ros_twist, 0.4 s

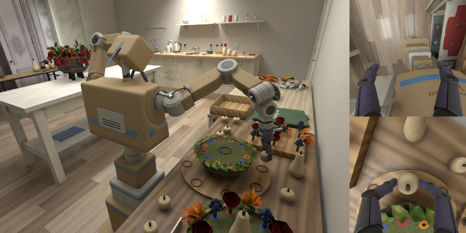R 170 -686 97, 7 -15 -99, -91 -41 0, 44, tips 0 -30 146, 0 30 146. L 251 129 315, 0 0 -100, 0 -100 0, 126, tips 0 75 146, 0 -74 147. Base. Camera -679 -744 648, 76 50 -42, 53 -85 -4

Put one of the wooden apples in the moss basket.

right_twist: {linear: {x: -0.018, y: 0.016, z: -0.065}, angular: {x: 0.00, y: 0.00, z: -0.01}}
right_gripper: {position: 0.029}
right_thumb: {thumb_x: 0.000, thumb_y: 0.000, thumb_z: 0.000}
right_index: {index_x: 0.000, index_y: 0.000, index_z: 0.000}
left_twist: {linear: {x: 0.001, y: 0.001, z: 0.000}, angular: {x: 0.00, y: 0.00, z: 0.00}}
left_gripper: {position: 0.126}
left_thumb: {thumb_x: 0.000, thumb_y: 0.000, thumb_z: 0.000}
left_index: {index_x: 0.000, index_y: 0.000, index_z: 0.000}
cmd_vel: {linear: {x: 0.000, y: 0.000}, angular: {z: 0.000}}
